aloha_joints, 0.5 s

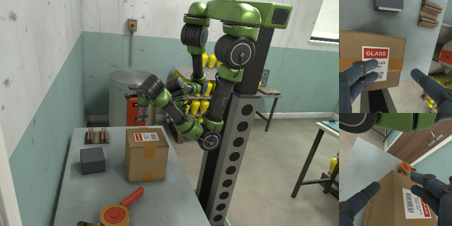R joints -44 -35 144 35 -88 11, 225 69 264, 39 82 -42, 73 0 68, 49, tips 0 -34 146, 12 32 146, -12 32 146. L joints -2 0 136 66 -106 132, 399 61 321, 5 -37 -93, 4 -93 37, 53, tips 0 34 146, 12 -37 147, -12 -37 147. Torso joints 635. Base. Camera 558 1038 785, -27 -87 -41, -96 25 11
[-0.037, 0.004, 2.369, 1.148, -1.846, 2.306, 0.42, 0.000, 0.034, 0.146, 0.012, -0.037, 0.147, -0.012, -0.037, 0.147, -0.772, -0.605, 2.518, 0.606, -1.530, 0.198, 0.39, 0.000, -0.034, 0.146, 0.012, 0.032, 0.146, -0.012, 0.032, 0.146, 0.635, 0.000, 0.000, 0.000]

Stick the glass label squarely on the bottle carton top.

[-0.024, 0.068, 2.421, 1.196, -1.870, 2.419, 0.40, 0.000, 0.034, 0.146, 0.012, -0.033, 0.147, -0.012, -0.033, 0.147, -0.770, -0.607, 2.518, 0.606, -1.529, 0.196, 0.39, 0.000, -0.034, 0.146, 0.012, 0.033, 0.146, -0.012, 0.033, 0.146, 0.635, 0.000, 0.000, 0.000]
